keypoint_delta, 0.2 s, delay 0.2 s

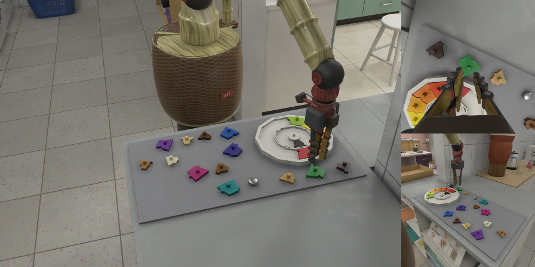R 303 842 978, 0 100 1, -77 0 -64, 22. Base. Camera 922, -3 60 80, 100 6 0

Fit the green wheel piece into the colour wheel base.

R499514495501500498501500498 B500500500
